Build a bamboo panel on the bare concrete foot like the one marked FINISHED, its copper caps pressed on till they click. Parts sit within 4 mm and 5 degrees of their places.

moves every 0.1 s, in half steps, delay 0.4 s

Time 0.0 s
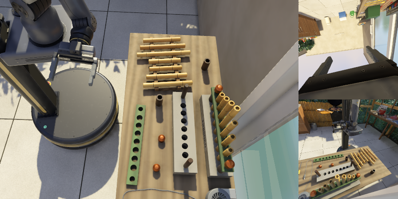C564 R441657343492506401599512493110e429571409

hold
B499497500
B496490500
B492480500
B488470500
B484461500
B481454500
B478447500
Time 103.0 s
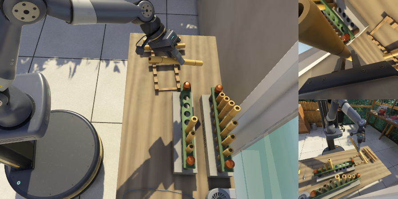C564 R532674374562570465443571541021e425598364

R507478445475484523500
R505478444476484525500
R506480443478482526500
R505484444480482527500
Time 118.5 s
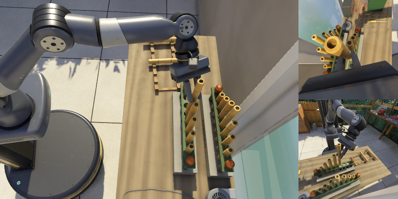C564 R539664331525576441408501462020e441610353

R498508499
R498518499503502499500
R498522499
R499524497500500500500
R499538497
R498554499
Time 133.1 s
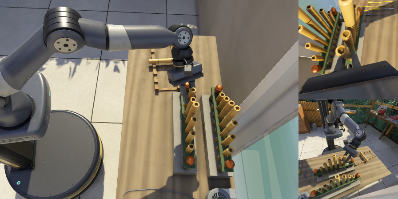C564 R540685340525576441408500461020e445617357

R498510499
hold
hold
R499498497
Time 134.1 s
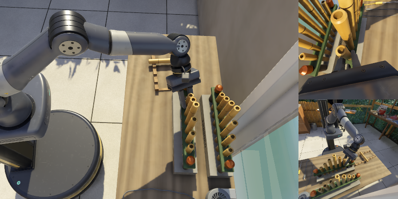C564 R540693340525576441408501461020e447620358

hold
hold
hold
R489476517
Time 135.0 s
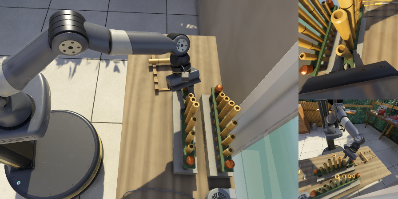C564 R539692341525576440408500461030e447619358

R478490532513518471500
R476494530515518469500
R476496530517518470500
R478498530517518470500
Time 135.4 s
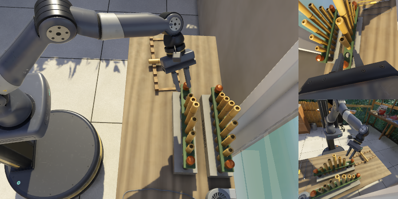C564 R534680352529576442406511467030e440611362

R478502530518518473500
R478502532520518473500
R476504530522518474500
R476504530523518472500
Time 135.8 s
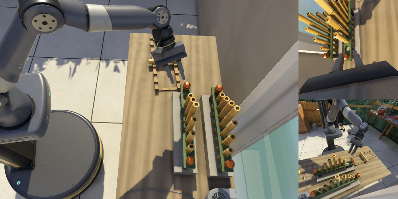C564 R529679359539575446408534482030e433604364

R478506530522516474500
R478508530524516475500
R478510530525516477500
R476512530527516478500
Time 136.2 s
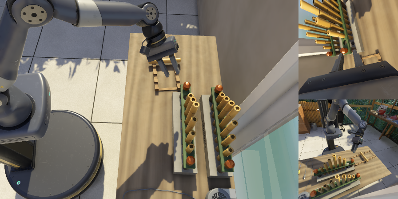C564 R525680366547574451416554500030e428600365

R478514532527516478500
R478514530527516478500
R478516530529516479500
R476518530530516481500
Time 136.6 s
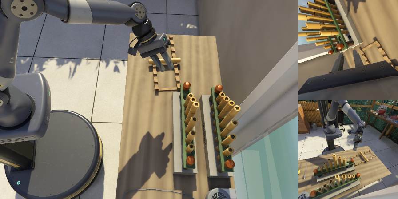C564 R520682373555572458429567521030e423597366

R476520530531516484500
R478522530531514484500
R478524530531514484500
R478524530533514484500
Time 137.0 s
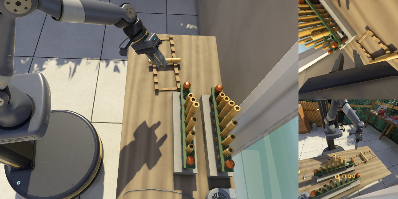C564 R516685380562570466444571542030e420595368

R478526530533514486500
R476528530534514489500
R476530530534514489500
R478530530534514489500
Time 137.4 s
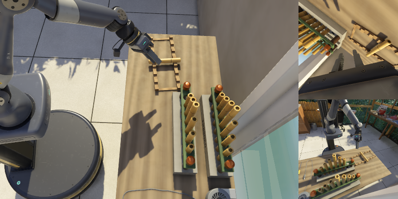C564 R511691387568569475458565564030e418594369

R479530529535514491500
R479532529534512493500
R480530527532512494500
R480530527532512494500
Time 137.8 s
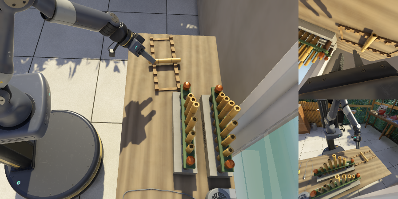C564 R507697395572567484471550582030e417595372

R480532525531510496500
R480532525530510498500
R482528521529510498500
R485522518524508498500
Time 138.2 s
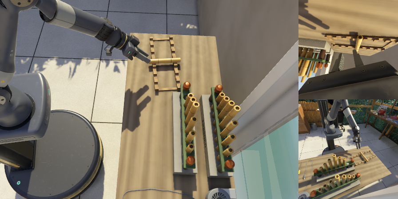C564 R502704401575566494481530594030e418597375

R490516511517506500500
R494512506511504500500
hold
hold
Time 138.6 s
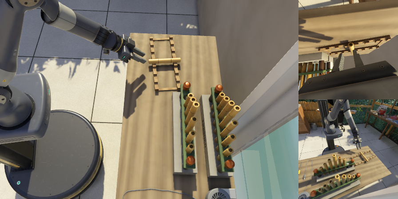C564 R498711407576565503489509599030e420600379

hold
hold
hold
R517512500
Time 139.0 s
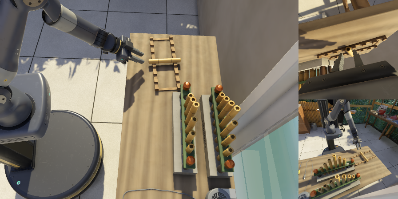C564 R497714409577564506492500600030e421602381

R533528501
R538534501
R533528501502498501500
R523518500
R515510499
hold
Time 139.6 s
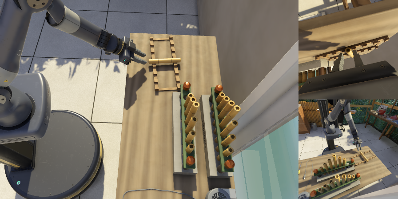C564 R501717409577564506492500600030e424605381

R501500498
hold
R499498497500500500469
hold
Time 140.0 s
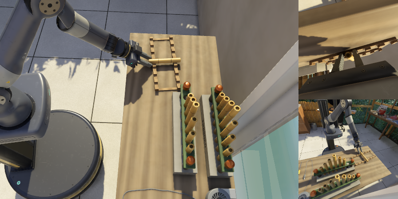C564 R506721410576564507491499600030e429610382

hold
hold
hold
hold
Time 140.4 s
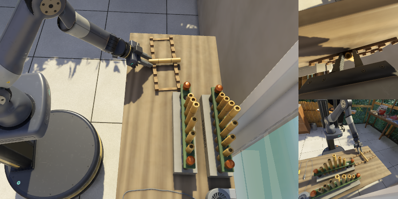C564 R507722410576564507491499600025e429610382

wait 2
R501468498498500499500
R501440496496500499500
R502432488489496500500
R506440483483494500500
R510446478480494501500
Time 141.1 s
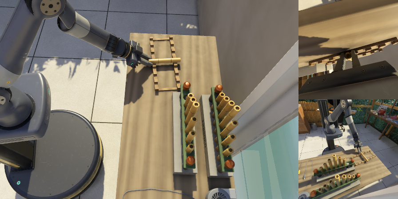C564 R507721410576564507491500600020e429610382

R513450477477492500500
R514452473474490501500
R514454473471490502500
R515454471469490504500
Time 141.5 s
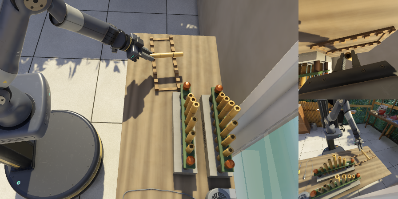C564 R508708407576565503488509599020e423602378

R515454469469488504500
R516452467468486506500
R516450467468486507500
R516452467467486509500
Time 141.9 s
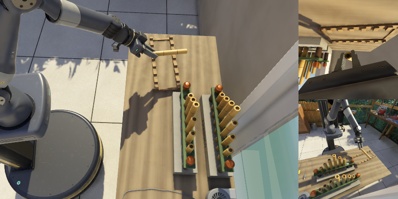C564 R511698402575566495482528594020e420598374

R517452466465486509500
R517452466465486509500
R517454466466486511500
R517454464467484514500
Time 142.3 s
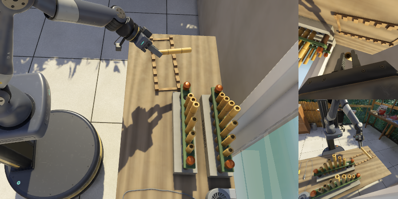C564 R515688395573567487471548583020e417594370

R517458466469484514500
R517458466469484514500
R517460466469486516500
R517462464469484516500
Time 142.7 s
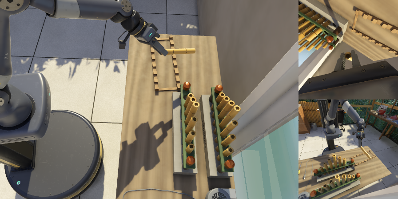C564 R518678388569569477459564565020e416593367

R517464466470484517500
R517464466472484520500
R517466466472484520500
R517468466472484520500
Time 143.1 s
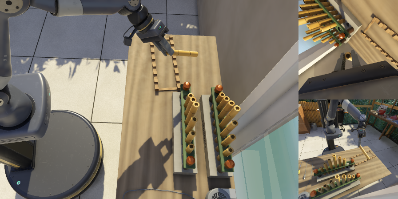C564 R522669381564570468444570544020e417592365

R517470466473484522500
R517470466475482523500
R515472465477482523500
R515474465477484523500
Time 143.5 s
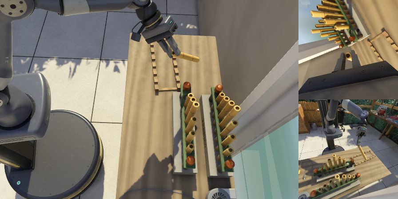C564 R526662374558571460430568521020e419594364

R517474466477484523500
R517476466478482526500
R517478466480482527500
R516480467482482527500
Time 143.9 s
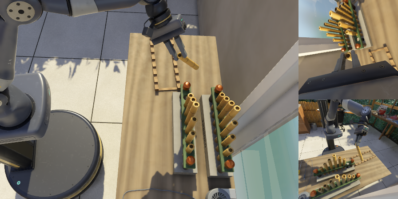C564 R530656367550573454418557500020e424596363

R515482465482482527500
R515484465482482527500
R515486465483480528500
R514494467486482527500
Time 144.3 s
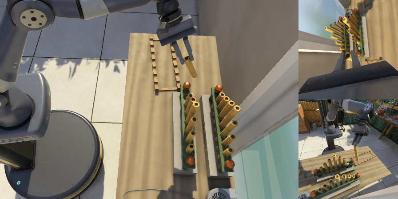C564 R534652360542574448409538481020e429601362

R513504471489484526500
R510526478491488518500
R505544485494492511500
R501542492496496505500
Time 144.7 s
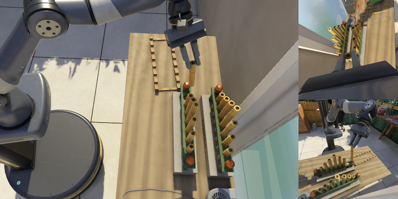C564 R537649352534575444408515464020e436607361

R499530497499498502500
R498516499
hold
hold
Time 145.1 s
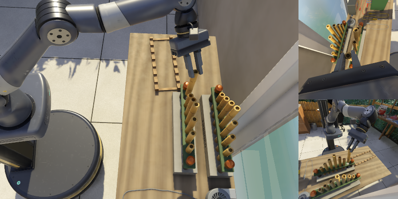C564 R540656348529576441410501457020e441613360

hold
hold
R498508499
R498516499
R498520499
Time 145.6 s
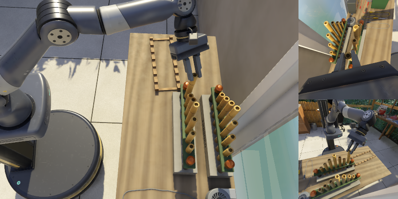C564 R540659348529576442410500456020e442613360

R497524497
R497540497
R499554497
R498558499
R498556499
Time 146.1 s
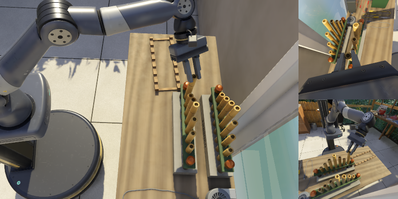C564 R540662349529576442410500456020e442613360

R496544499
R498534499
R498532499
R498536499
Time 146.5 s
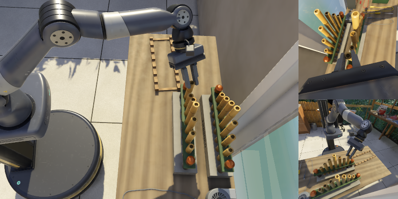C564 R540672348529576442410500456020e443615361

R499530497
R499520497
R496510499
hold
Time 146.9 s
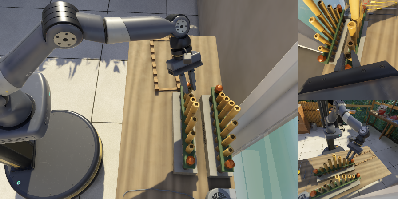C564 R540681348529576442410500456020e444617361

R498498499
hold
hold
R498500499500500500510
